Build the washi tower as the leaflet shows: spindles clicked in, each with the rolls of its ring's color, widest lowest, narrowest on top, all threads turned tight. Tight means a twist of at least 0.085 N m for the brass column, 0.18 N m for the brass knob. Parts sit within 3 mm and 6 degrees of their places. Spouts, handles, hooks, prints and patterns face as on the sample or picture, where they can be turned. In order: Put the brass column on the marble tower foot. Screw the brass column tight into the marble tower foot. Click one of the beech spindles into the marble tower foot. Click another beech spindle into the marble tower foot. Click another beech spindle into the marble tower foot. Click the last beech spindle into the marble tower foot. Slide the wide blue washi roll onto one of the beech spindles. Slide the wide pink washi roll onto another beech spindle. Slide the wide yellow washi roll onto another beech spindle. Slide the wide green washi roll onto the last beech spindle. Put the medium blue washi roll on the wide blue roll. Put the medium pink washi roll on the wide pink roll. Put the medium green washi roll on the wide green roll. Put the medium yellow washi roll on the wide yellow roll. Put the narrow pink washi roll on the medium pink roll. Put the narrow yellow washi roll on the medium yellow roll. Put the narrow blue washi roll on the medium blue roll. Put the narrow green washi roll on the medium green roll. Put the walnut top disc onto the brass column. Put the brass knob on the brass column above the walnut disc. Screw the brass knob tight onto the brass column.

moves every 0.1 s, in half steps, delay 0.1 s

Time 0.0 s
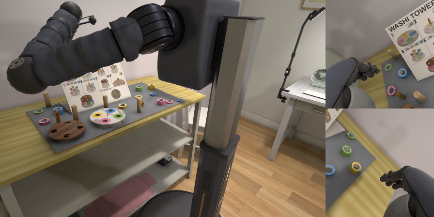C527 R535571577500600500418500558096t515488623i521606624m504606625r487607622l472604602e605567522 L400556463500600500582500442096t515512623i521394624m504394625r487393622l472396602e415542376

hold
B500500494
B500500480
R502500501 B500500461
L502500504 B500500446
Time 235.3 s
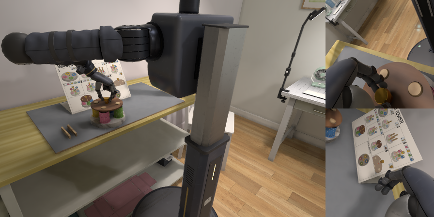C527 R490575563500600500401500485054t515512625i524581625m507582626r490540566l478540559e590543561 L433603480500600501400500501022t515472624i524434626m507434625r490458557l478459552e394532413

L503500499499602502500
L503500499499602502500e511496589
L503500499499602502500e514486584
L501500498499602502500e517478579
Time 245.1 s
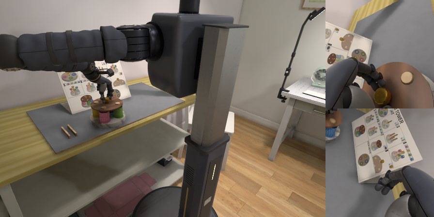C527 R490575563500600500401500485054t515512625i524581625m507582626r490540566l478540559e590543561 L433604479500600500484500401031t515476625i524430625m507430625r490460566l478460559e399532385

L499498502500448500500i500505500m500504500
L499500502502470501500t500496500i500505500
L499500502502494501500t500497499i500501500
L498502499499522502500t501492498i499501499m499503499r500500497l501500498
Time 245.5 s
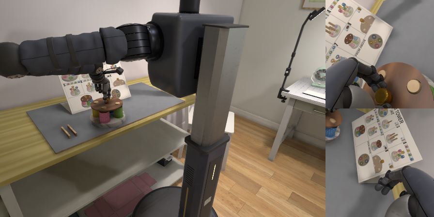C527 R490575563500600500401500485054t515512625i524581625m507582626r490540566l478540559e590543561 L433604480500600501507501400024t515473625i524434626m507433625r490460566l478460559e399535385

L498502499497544501500
L499500502500558500500t500492498i499504499m500504499l501500497e496476502
L499500502501564498500r499500497
L499500502500566500500l500500498
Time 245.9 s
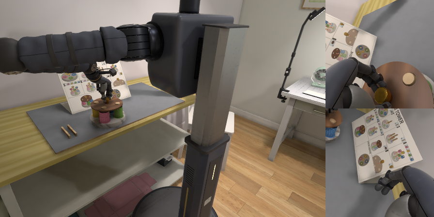C527 R490575563500600500401500485054t515512625i524581625m507582626r490540566l478540559e590543561 L433604479500600500469500405023t516471624i523433625m506434625r490460562l479460556e399531386

L499500502500570500500m500503499r500500497l500500498
L500500500500572500500
L502500501500576500500r500499498l500499498
L502500501500588500500
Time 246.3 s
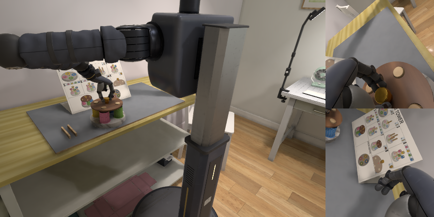C527 R490575563500600500401500485054t515512625i524581625m507582626r490540566l478540559e590543561 L433604480500600500425499434023t516471624i523433625m506434625r490460559l479460554e396531393

L502500501500598500500e485508580
L502500501501602498500r500499498l500499499
L502500501500602500500
L503500499500600500500e499506593
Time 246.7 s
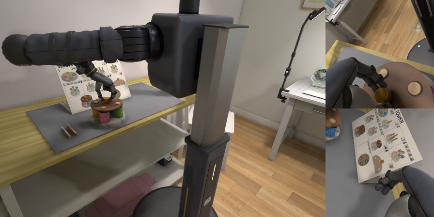C527 R490575563500600500401500485054t515512625i524581625m507582626r490540566l478540559e590543561 L433604480500600500400500501023t515471624i523433625m506434625r490458558l478459552e394533410

L503500499500600500500
L503500499499602502500e508498590
L503500499499602502500e512490587
L503500499499602502500e515482582
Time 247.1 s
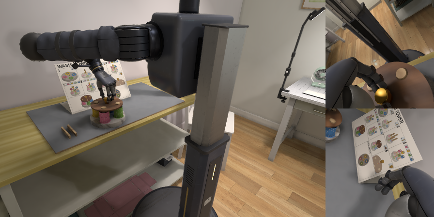C527 R490575563500600500401500485054t515512625i524581625m507582626r490540566l478540559e590543561 L433604480501600500428500569023t515472624i523434625m506434625r490458557l478459552e395533429

L502500497501602503500
L502500497502602501500e517484560
L501500498500602500500
L501500498501602503500e517474548
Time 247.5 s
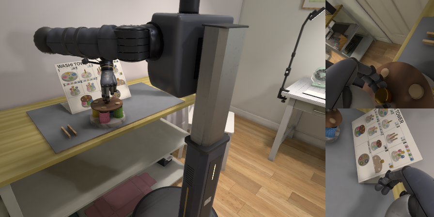C527 R490575563500600500401500485054t515512625i524581625m507582626r490540566l478540559e590543561 L434604480501600500494500600023t515472624i523434625m506434625r490458557l478458552e399530442

L501500498501594503500t499492498e515460540
L499500497501576503500
L499498497500554500500
L499498497500526500500
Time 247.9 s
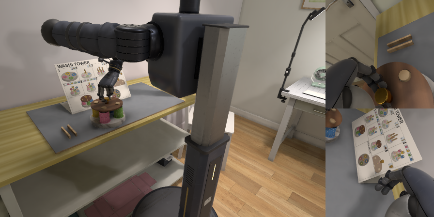C527 R490575563500600500401500485054t515512625i524581625m507582626r490540566l478540559e590543561 L434604480500600500549500587023t515472624i523434625m506434625r490458557l478459552e401524448

L499500497500508500500
hold
hold
Lt499495499i500501500m500501500
Lt500499500
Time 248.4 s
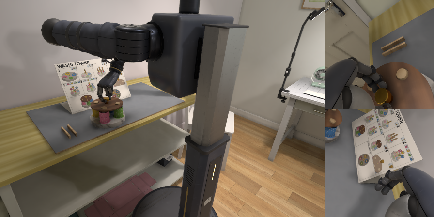C527 R490575563500600500401500485054t515512625i524581625m507582626r490540566l478540559e590543561 L434604480500600500553500585024t515473625i524434625m506434625r490458557l478459552e401524448

Lt500501500i500499500m500499500
L501500498500494500500t500502500i500497500m500497500
L501500498500476500500t500503500i500496500m500496500
L500502500500452500500e495506492
L500502500502428501500m500498500
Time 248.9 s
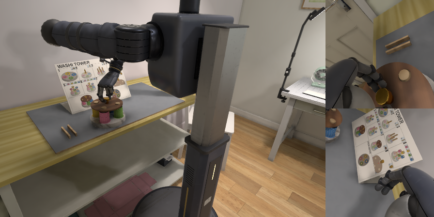C527 R490575563500600500401500485054t515512625i524581625m507582626r490540566l478540559e590543561 L434604479500600500536500593031t515476625i524430625m506431625r490458557l478459552e401525448

L500500500500410500500t500501500r500500502l500501502
L500500500501400498500m500499500l500502503e483510459
L499500502501398498500r500501506l500501502
L499498502500400500500i500499500r500501504l501502503
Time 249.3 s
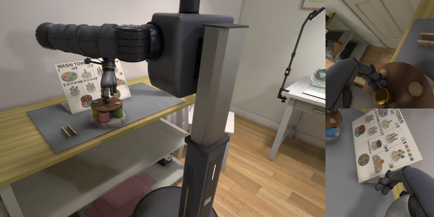C527 R490575563500600500401500485054t515512625i524581625m507582626r490540566l478540559e590543561 L434604480500600500467500594032t515477625i524430625m506429625r490459560l478460555e398528440

L498498499500400500500r500500504l501502503e482506435
L498500499500400500500r500500502l501501503
L498500499500400500500r500500502
L500500500501400498500r500500502e489502411
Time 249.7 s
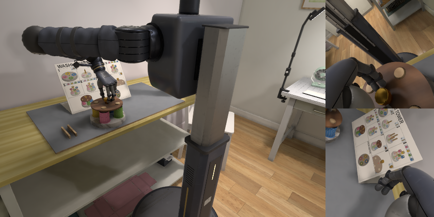C527 R490575563500600500401500485054t515512625i524581625m507582626r490540566l478540559e590543561 L433604480500600500411500546033t515477625i524429625m506429625r490459564l479462558e394529424

L500500500501400498500r500501502l500500501
L498500499500400500500
L499500497502400501500l500499501e505490409
L501500498502400501500
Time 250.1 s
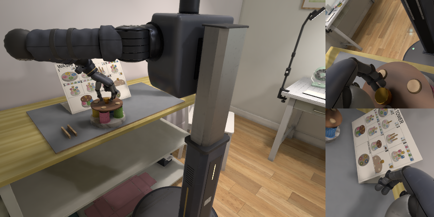C527 R490575563500600500401500485054t515512625i524581625m507582626r490540566l478540559e590543561 L433604480500600500404500473033t515477625i524429625m506429625r490460566l479461559e394528405

L501500498500404500500
L501500498500414500500
L500498500500426500500
L502498501501432498500
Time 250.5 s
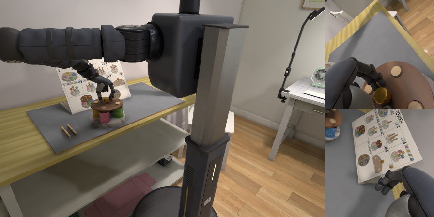C527 R490575563500600500401500485054t515512625i524581625m507582626r490540566l478540559e590543561 L433604480500600499439499421033t515477625i524429625m506429625r490460566l479461559e397527391

L502500501501434498500e513520464
L501500498500434500500e513536471
L499500497499432502500t500495500i500504500m500504500e511540479
L497500501502438501500t500494500i500505500m500505500
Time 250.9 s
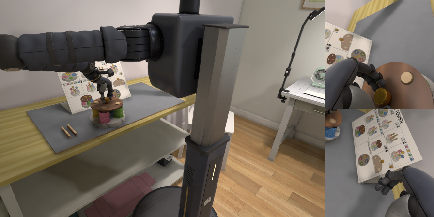C527 R490574563500600500401500485054t515512625i524581625m507582626r490540566l478540559e590543561 L433604479500600499484499401031t515476625i524430625m506430625r490460566l479461559e399533385

L499500502502448501500t500494500i500505500m500505500
L499500502500470500500t500499500m500502500
L499500502500494500500t501495498m500502499r500500499
L498500499500520500500t501492498i500502499m500502499r500500497l500500497
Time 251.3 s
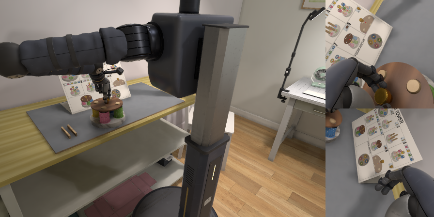C527 R490575563500600500401500485054t515512625i524581625m507582626r490540566l478540559e590543561 L433604480500600500507500400024t515473625i524434626m506434625r490460566l479461559e399535385

L498500499500542500500
L500500500500556500500t501492498i499504499m500503499r500500497e498480503
L499500502500564500500t500493498m500504499r500500497l501499498
L499500502500566500500r500500497l501499498
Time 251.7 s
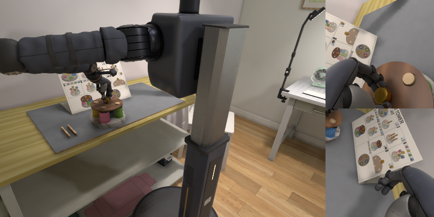C527 R490575563500600500401500485054t515512625i524581625m507582626r490540566l478540559e590543561 L433604479500600500470500405023t516471624i524433625m506434625r490460562l479460556e399532386

L499500502500568500500r500500497l500499498
L502498501500570500500
L502498501500576500500t498492498r500499498l500500498
L502500501500586500500t497495499i500503499m500501499
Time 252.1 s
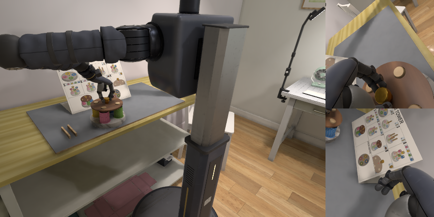C527 R490575563500600500401500485054t515512625i524581625m507582626r490540566l478540559e590543561 L433604480500600500426499432023t517471624i523433625m506435625r491460559l479459554e396531393

L503500499501596498500t496494499i500504499e486506576
L503500499501600498500m500502500r499499499
L502498501500600500500t496493498
L502500501500600500500t495493498m500503499r499499499l500499500e497506595
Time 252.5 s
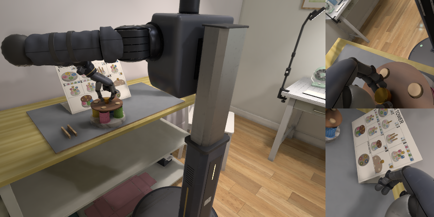C527 R490575563500600500401500485054t515512625i524581625m507582626r490540566l478540559e590543561 L433604480500600500400500497022t518472625i524434625m506434625r490459558l479460553e394533409

L502500501500594500500
L503500499499576502500t493493498
L502500501501554503500l500500499
L502500501502528501500
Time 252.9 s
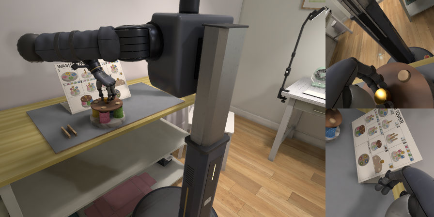C527 R490575563500600500401500485054t515512625i524581625m507582626r490540566l478540559e590543561 L433604479500600500414500551021t520471624i524435625m506435625r490458558l478459553e394534423

hold
hold
L503500502499514502500t492490497m501503499l501500500
L503500502499528502500t492482494i499507498m500507497l501500501e504494528
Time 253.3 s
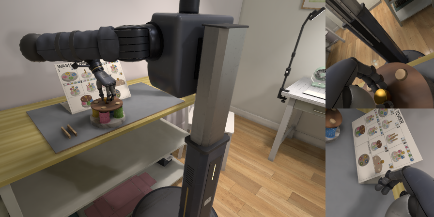C527 R490575563500600500401500485054t515512625i524581625m507582626r490540566l478540559e590543561 L433604479501600500418501557021t520471624i523435625m506435625r490458558l478459552e395534425

L503500502502542501500t493474490i499510497m500511496l501500500
L503500502502552501500t492475490i499510497r500499499
L504500500502558501500t491476491l500500499
L504500500502560501500t490476491m500511496e510492541
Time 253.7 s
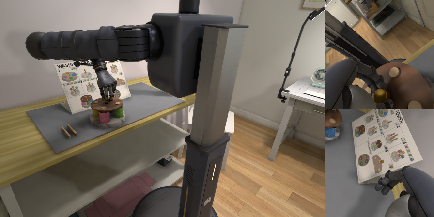C527 R490575563500600500401500485054t515512625i524581625m507582626r490540566l478540559e590543561 L433604480501600500443500582018t522469624i524436625m505435625r490458557l478459552e396534433

L504500500502560501500t488476491r500499499
L504500500499558502500
L504500498499548502500t484478491
L504500498502536501500
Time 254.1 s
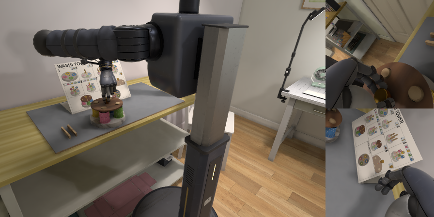C527 R490575563500600500401500485054t515512625i524581625m507582626r490540566l478540559e590543561 L433604480500600499478501598017t524468624i524436625m505437624r490457556l478459551e398532440

L504500498502522501500t484480492i499509498m502509497
Li499508498m502508497
Lt484481493m502507497
Lt484483494i500507498m501506498
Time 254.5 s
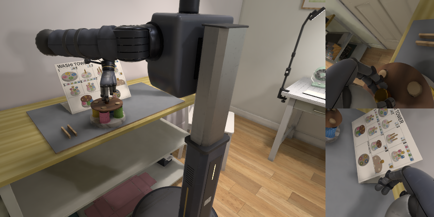C527 R490575563500600500401500485054t515512625i524581625m507582626r490540566l478540559e590543561 L433604480500600499487501599017t525468624i524436625m506437625r490457556l478459551e398532441

Lt493488496i500505498m501504498
Lt496496499i500502500m500502500
Lt499501500i499499500m500499500
Lt498502500i499498500m500498500
L500498500t498503500i500496500m500496500
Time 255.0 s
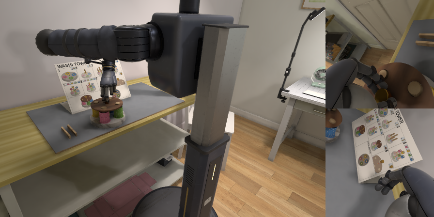C527 R490575563500600500401500485054t515512625i524581625m507582626r490540566l478540559e590543561 L434604479500600500487500599020t527470624i524435625m505436625r490457556l478459551e398532441

L500486500t498504500i500495500m500495500
L500472500t493508500i500495500m500494500r500502504l500501502e498480499
L500456500t492506500i500496500r500501504l501502505e496468495
L500442500t492504500m501497500r500501504l500501504e497456498
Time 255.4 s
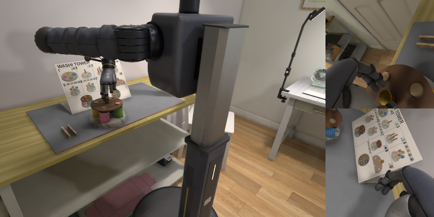C527 R490575563500600500401500485054t515512625i524581625m507582626r490540566l478540559e590543561 L434598480500600500488500599033t521477624i524429625m505429625r490458559l478460554e398528440

L500432500r500500504l500500502e499444497
L500432500t497500500l500500502e503436499
L501444498t498500500e504444498
L500458500r500500502e504460498
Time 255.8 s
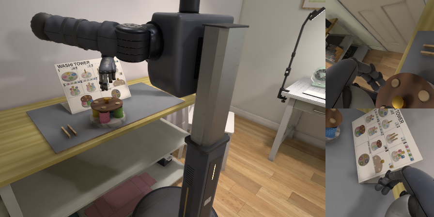C527 R490575563500600500401500485054t515512625i524581625m507582626r490540566l478540559e590543561 L434584480500600500488500599035t516478624i524428625m506428625r490458563l478460557e398516440

L500478500l501500502
hold
Lr500501501
Ll500500501
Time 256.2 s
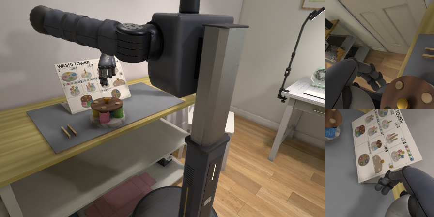C527 R490575563500600500401500485054t515512625i524581625m507582626r490540566l478540559e590543561 L434582480500600500488500599035t515478624i524428625m506428625r490459565l479461559e398514440

Lr500501501
hold
hold
hold
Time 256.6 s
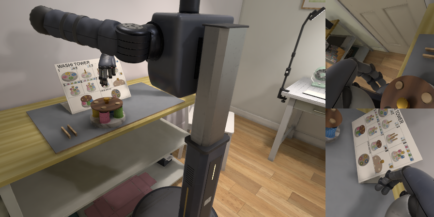C527 R490575563500600500401500485054t515512625i524581625m507582626r490540566l478540559e590543561 L434582480500600500488500599035t515478624i524428625m506428625r490460566l478461559e398514440

hold
hold
hold
hold
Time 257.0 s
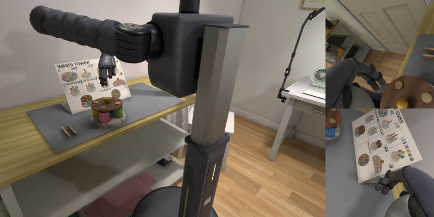C527 R490575563500600500401500485054t515512625i524581625m507582626r490540566l478540559e590543561 L434582480500600500488500599035t515478624i524428625m506428625r490460566l478461559e398514440

done
